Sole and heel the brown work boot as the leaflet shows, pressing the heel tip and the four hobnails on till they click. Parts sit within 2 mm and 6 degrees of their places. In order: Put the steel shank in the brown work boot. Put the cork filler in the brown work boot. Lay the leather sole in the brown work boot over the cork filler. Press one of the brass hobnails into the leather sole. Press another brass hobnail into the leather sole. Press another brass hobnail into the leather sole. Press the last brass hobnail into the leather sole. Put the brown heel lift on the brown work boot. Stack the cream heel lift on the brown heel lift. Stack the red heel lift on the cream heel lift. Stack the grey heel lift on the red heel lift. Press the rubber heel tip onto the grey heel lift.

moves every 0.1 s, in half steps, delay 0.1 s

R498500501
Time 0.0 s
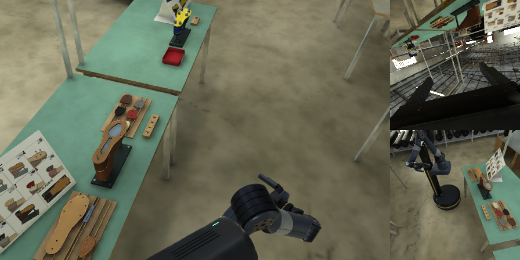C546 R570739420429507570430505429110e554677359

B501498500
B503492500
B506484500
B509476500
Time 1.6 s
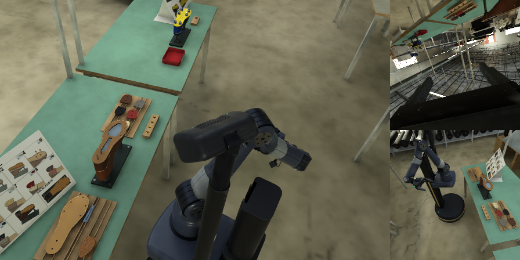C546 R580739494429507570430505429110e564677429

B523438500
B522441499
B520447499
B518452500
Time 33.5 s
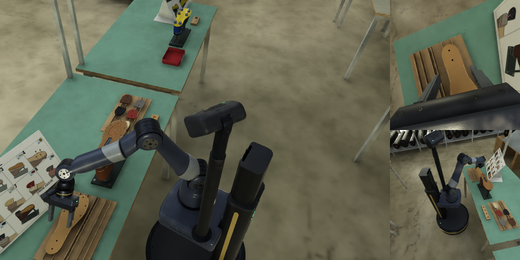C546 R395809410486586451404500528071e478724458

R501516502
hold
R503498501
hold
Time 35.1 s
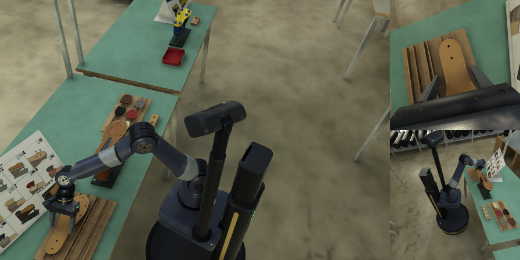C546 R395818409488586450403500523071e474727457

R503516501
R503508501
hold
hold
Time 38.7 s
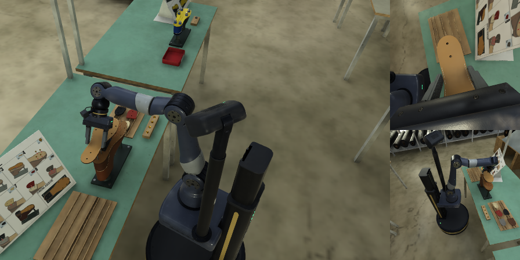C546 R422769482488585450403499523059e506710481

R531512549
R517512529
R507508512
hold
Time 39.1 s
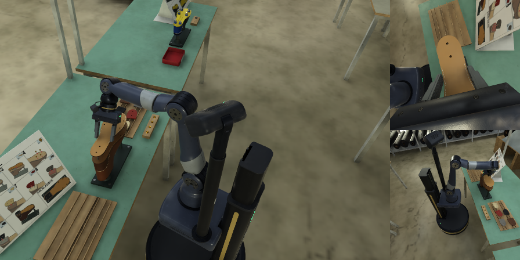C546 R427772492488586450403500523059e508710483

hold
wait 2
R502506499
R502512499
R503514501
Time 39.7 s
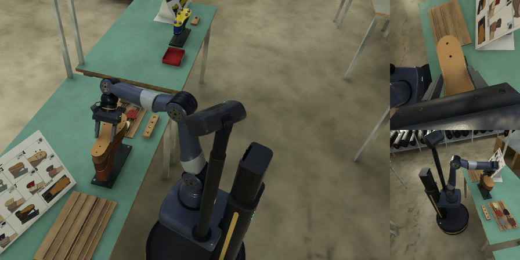C546 R427772492488586450403500523059e508710483

R503512501502500499500
R503516501
R502520499
R501526502
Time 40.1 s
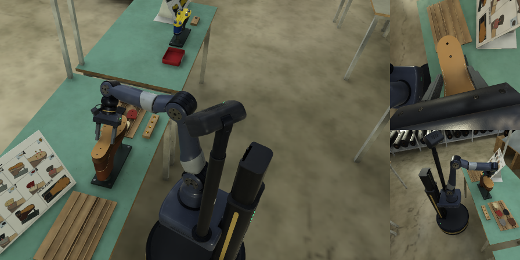C546 R427776492489586450403500523059e508710483

R503526501
R503522501
R502512499
R500506500
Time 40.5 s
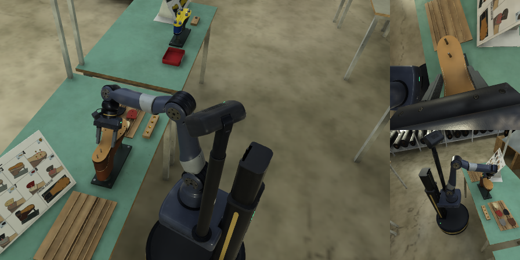C546 R427781492488586450403500523059e507710484

hold
R501500502
hold
R503500501500500500510
R503500501500500500508
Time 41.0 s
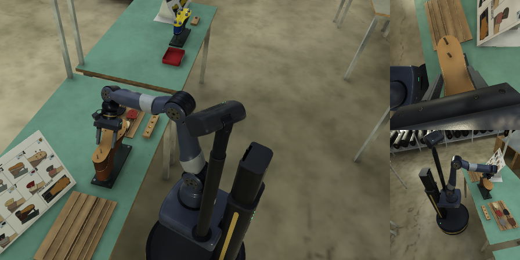C546 R427782492488586450403500523059e506710484

hold
hold
hold
hold
R500486500
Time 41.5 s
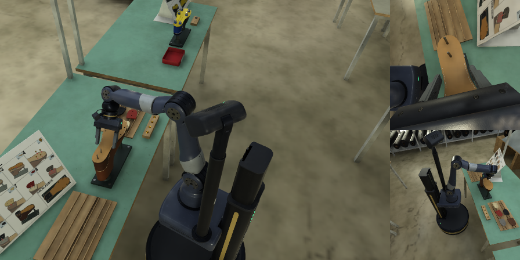C546 R427782492488586450403500523067e506710484

R503474505500504500500
R517468525500516500500
R532466546500530500500
R541472562502546499500
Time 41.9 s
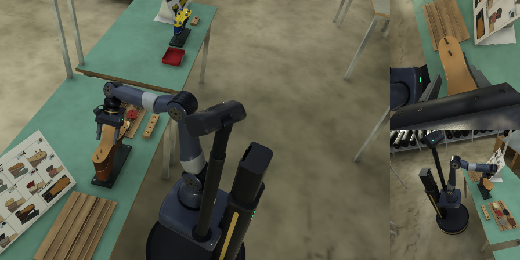C546 R429777495484586451405500530067e509709483

R545482569502558499460
R545490573502564499460
R546496575502564499461
R546502575503564498500
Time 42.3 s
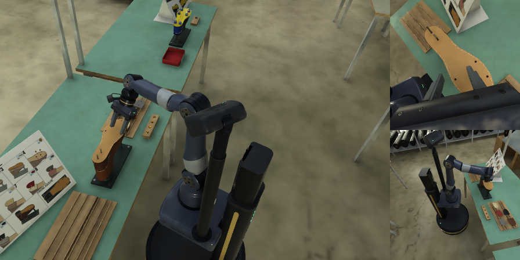C546 R438774511466586463427500568050e520707480

R548508574502564496500
R547514572502564496500
R545520573503564498500
R545526573502564499500
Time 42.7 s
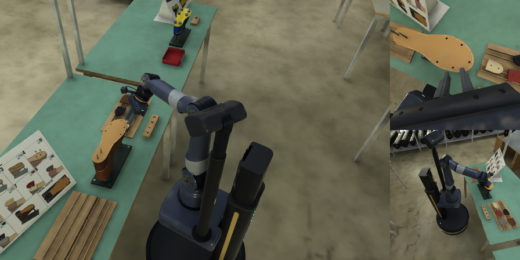C546 R448776527454587484467500594024e527706475

R546534571501564497500
R543542565501564497500
R538550561501564497500
R534558554501564497500
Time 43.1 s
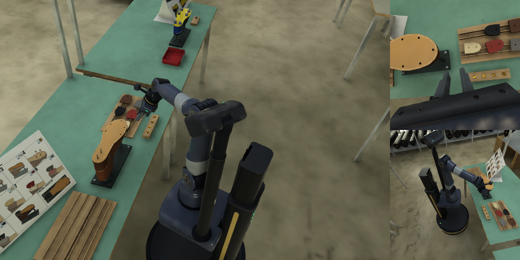C546 R457784542453588506514501599024e530706472

R531566549500564496500
R528572540500564496500
R521576532501562497500
R515576521501554497500
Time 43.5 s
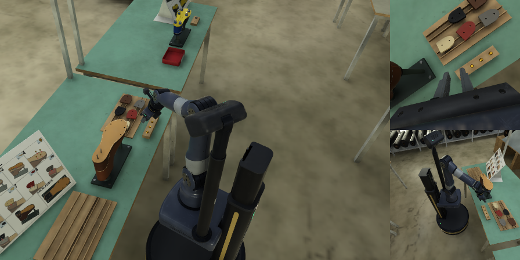C546 R464798552463589526558501581024e528706475

R509570516501544497500
R504552507502526499500
R503536501500512500500
R503516501
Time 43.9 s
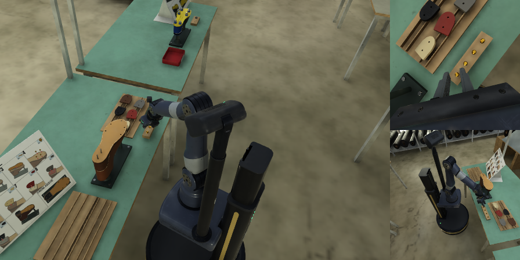C546 R465812555472589535578500562024e522707482

hold
R500500500
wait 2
R500508500
R498518501
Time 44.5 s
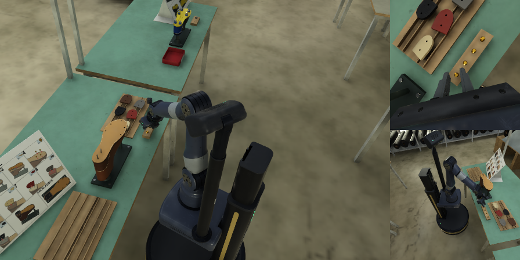C546 R465814555473589535579500562024e521707483

R498526504
R498526504
R500524500
R502518499
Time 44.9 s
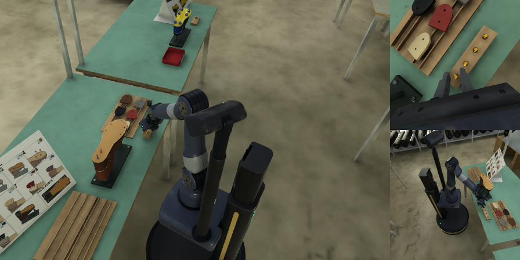C546 R465819556473589535579500562024e519708487

R502510499
hold
R500500500
R500500500500500500476
hold
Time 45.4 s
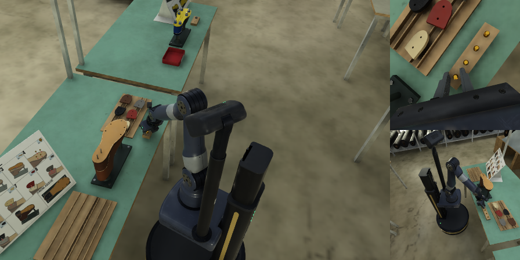C546 R465821556473589535579500562024e517709488

hold
hold
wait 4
R500500500
R499502498
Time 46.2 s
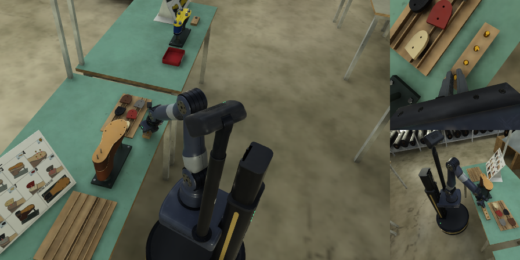C546 R465821556473589535579500562010e517709488

hold
hold
hold
R500490500
R500478500
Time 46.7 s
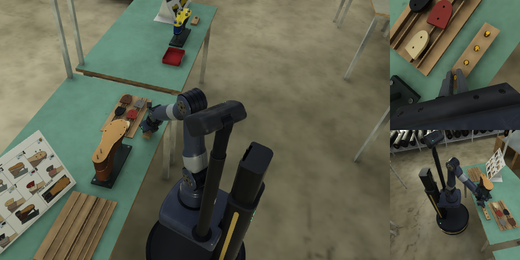C546 R465821555473589535579500561010e517709488

R500462500500498500500
R500446500500494500500
R496424498500486500500
R491406492500476500500
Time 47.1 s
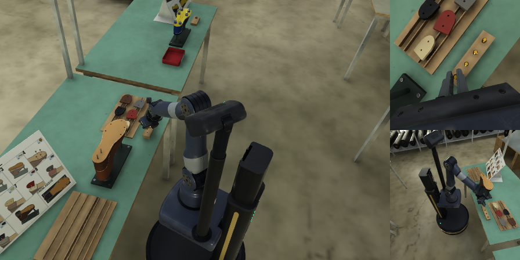C546 R464811555472590534577500564010e521707484

R482398485500472500500
R474400478500470500500
R462406466500470500500
R452414456498470501500
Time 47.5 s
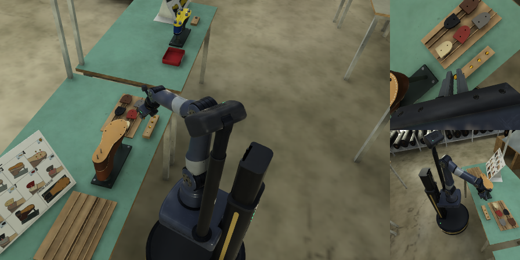C546 R460789551465589528561499579010e528706474

R438428446498470501500
R430440439500470500500
R425456435500476500500
R422470430498482501500
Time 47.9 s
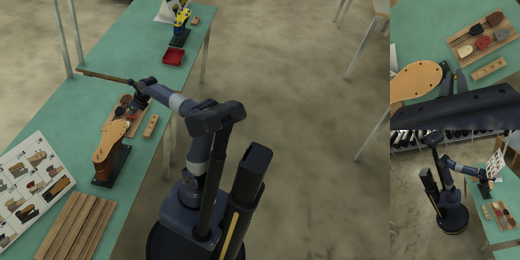C546 R447774539460589520543499590010e531706471

R418486427498490501500
R419498429
R426510432
R436516442
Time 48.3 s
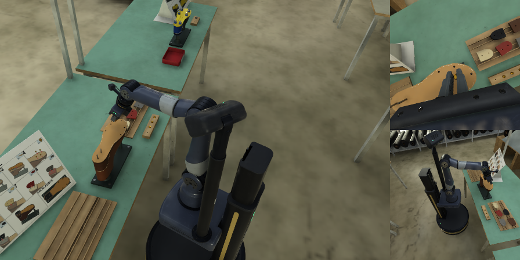C546 R430772523459590517537499593010e527706473

R456520461
R476518479
R491510492
R499504498
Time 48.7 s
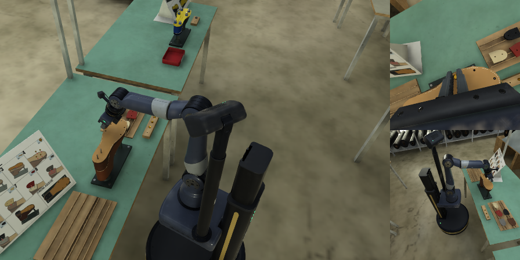C546 R421776515459590517537500593010e522706475

hold
hold
R503506501
R503512501
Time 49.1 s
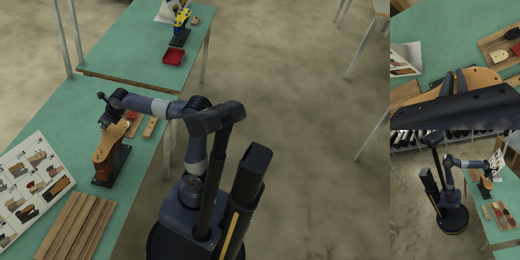C546 R421776515459590517537500593010e522706475

R501514502
R501514502
R500516500
R500520500
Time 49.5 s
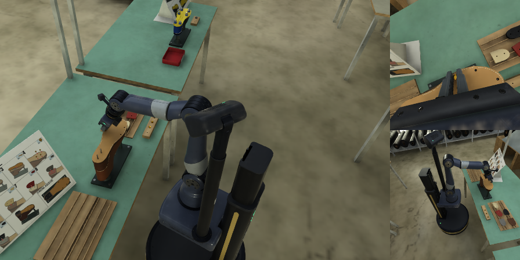C546 R421779515458589517537500593011e522706475

R500522500
R500524500
R500514500
R500508500
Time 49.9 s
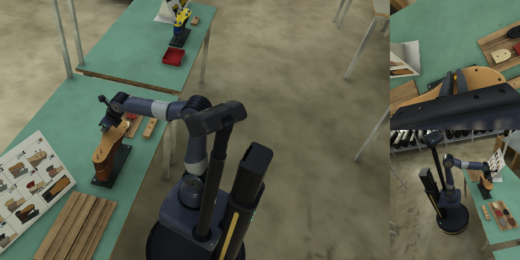C546 R421781515458589517537500593011e521706475

R500504500
R500500500
R500498500
hold
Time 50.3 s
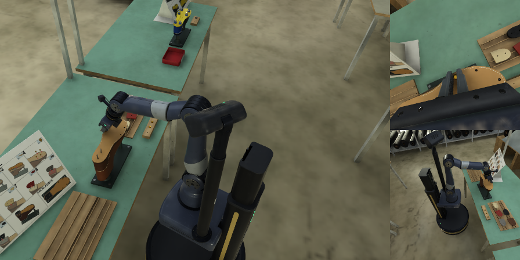C546 R421781515459589517537500593011e521707475

hold
R500500500500500500510
R500502500500500500508
hold
hold
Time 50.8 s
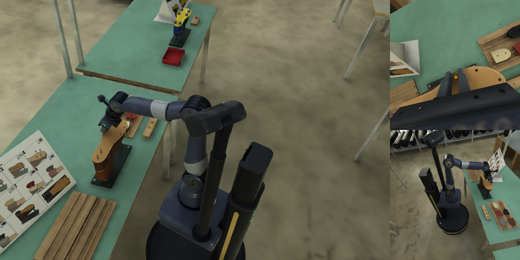C546 R421781515459590517537500593020e521707475

R503500501
hold
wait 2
R501486502
R505474504
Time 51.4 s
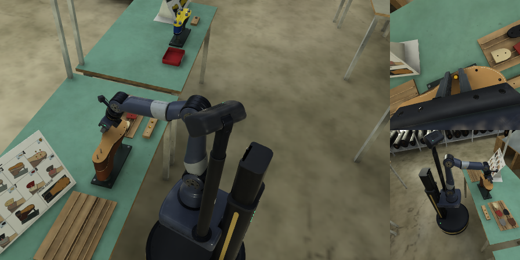C546 R421781515459590517537500593019e521707475

R522462522501504502500
R541458543501510502500
R558466561500516500500
R568480574500520500506
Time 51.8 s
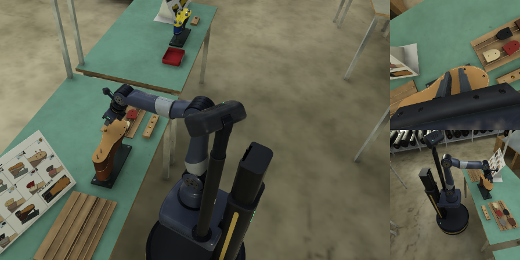C546 R427773521459589519542500591019e525706474

R575496581500522500500
R576508579500522500500
R573522578500522500500
R573532578502524499500
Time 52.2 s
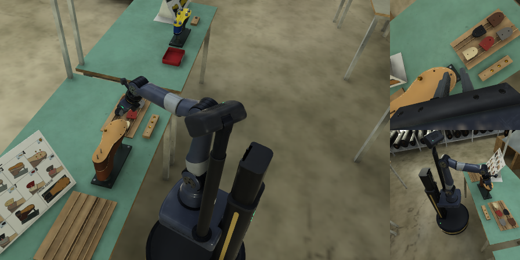C546 R443773538462589525556501583025e529706472

R570544573502524499500
R565554569502522499500
R559568563502522499500
R552578553502522499500
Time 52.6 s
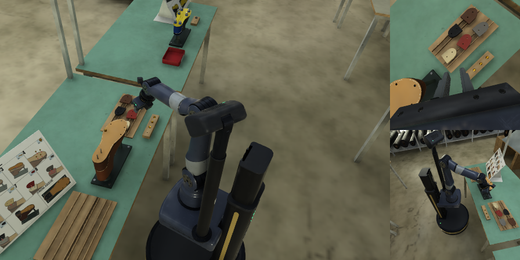C546 R457783554467589531569500573025e528706474

R545588546500522500500
R534592536501522502500
R526590524503520501500
R518584515502516499500
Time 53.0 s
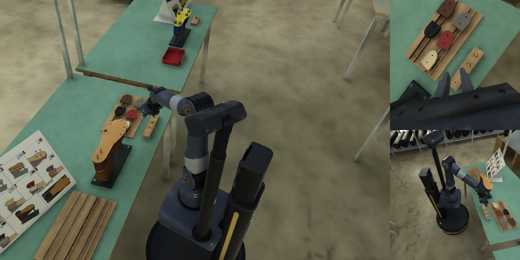C546 R465802564472589536580501560025e524707481

R509562508
R504536502
R502516499500502500500
hold
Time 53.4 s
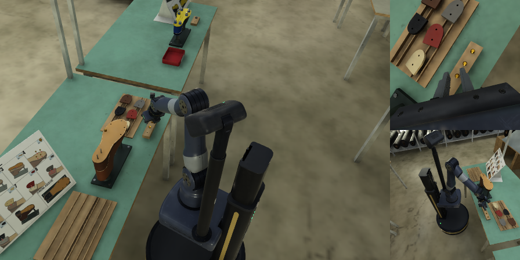C546 R467813565474589538583500556025e519708488

hold
hold
R500510500
R500520500
R500524500
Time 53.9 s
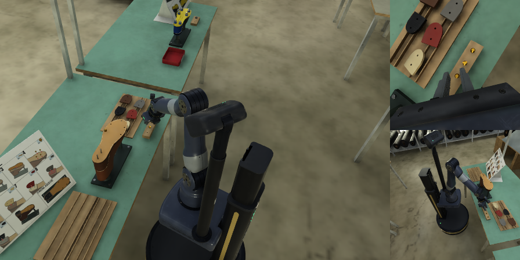C546 R467815565474589538583500555025e518709489

R500526500
R500522500
R500518500
R502510499
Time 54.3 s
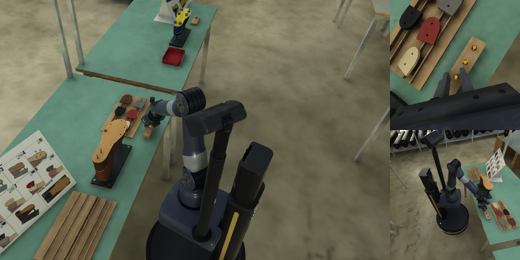C546 R467820565475589538583500556025e516710493

hold
hold
R500500500500500500475
hold
hold
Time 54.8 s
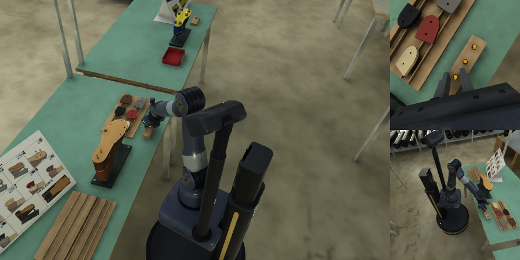C546 R467821565474589538583500556025e516710493

hold
hold
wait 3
R500488500
R500476500
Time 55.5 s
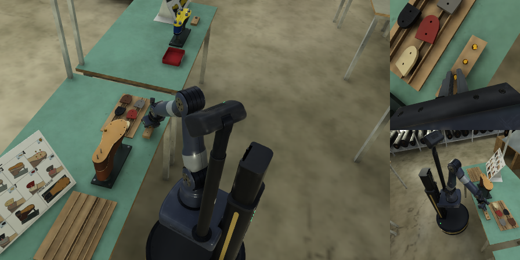C546 R467821565475589538583500556011e516710493

R500464500500498500500
R499452498500496500500
R494430494500490500500
R487414489500486500500
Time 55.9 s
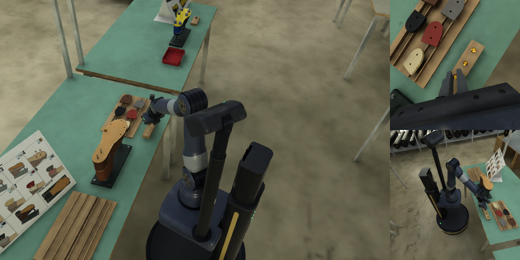C546 R467814565474589538582500557011e519709489

R477406481500482500500
R469406474500480500500
R462412466500480500500
R453418458500482500500
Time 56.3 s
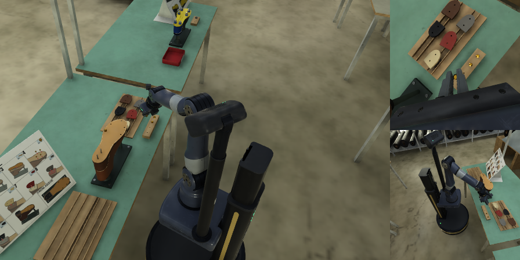C546 R462795561470589535575499567011e525707479

R443430450498482501500
R436438445498480501500
R431452441500480500500
R428464435500480500500
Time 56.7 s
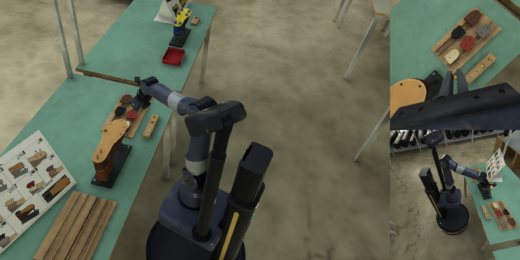C546 R451778550465589530564500577011e528706474

R423476431498480501500
R426488432499482503500
R432502438501484502500
R441510446500486500500
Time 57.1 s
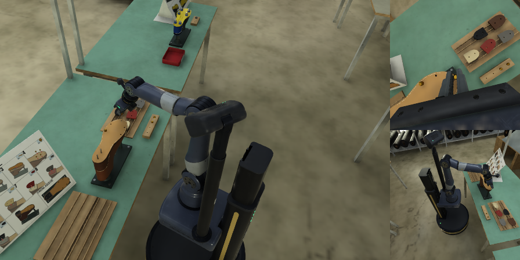C546 R435773535461589525553499585011e526706474

R460516463498490501500
R479516480
R494510494
R500504500
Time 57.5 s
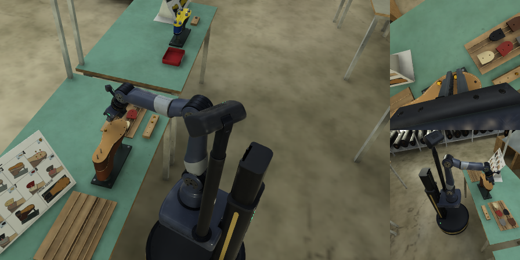C546 R426776527459589522547500588011e522706476

hold
hold
R500506500
R500512500499500498500
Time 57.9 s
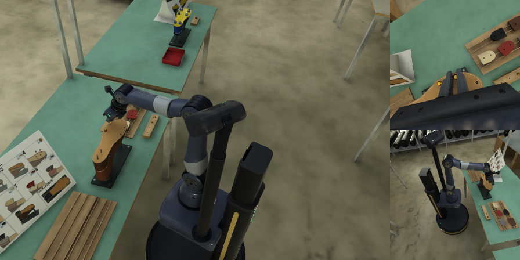C546 R426776527459589522547500588011e522706476

R500516500
R501514502
R502516499
R502520499
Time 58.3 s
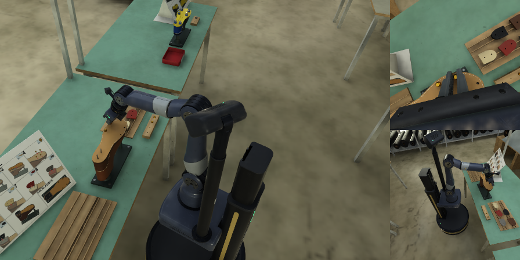C546 R425779527460589522547500588011e521707476

R500522500
R500524500
R500514500
R500508500
